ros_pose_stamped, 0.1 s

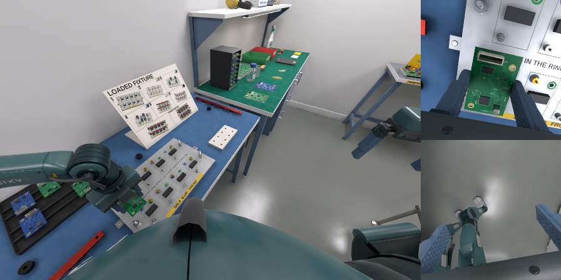R 266 -446 269, 0 -1 -100, -39 -92 1, 110. L 304 223 87, 0 1 -100, 77 -64 -1, 51. Base. Camera 110 -8 536, 70 -7 -72, -10 -99 0
right_pose: {position: {x: 0.2659, y: -0.4457, z: 0.2686}, orientation: {x: 0.980, y: -0.198, z: -0.002, w: 0.003}}
right_gripper: {position: 0.1100}
left_pose: {position: {x: 0.3043, y: 0.2228, z: 0.0870}, orientation: {x: -0.906, y: -0.424, z: -0.001, w: 0.006}}
left_gripper: {position: 0.0510}
base: {forward: 0.0000, left: 0.0000, turn_left: 0.000}

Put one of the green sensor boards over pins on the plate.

right_pose: {position: {x: 0.2660, y: -0.4458, z: 0.2687}, orientation: {x: 0.980, y: -0.197, z: -0.003, w: 0.001}}
left_pose: {position: {x: 0.2974, y: 0.1844, z: 0.0670}, orientation: {x: -0.905, y: -0.424, z: 0.001, w: 0.002}}
left_gripper: {position: 0.0413}
base: {forward: 0.0001, left: -0.0001, turn_left: 0.000}
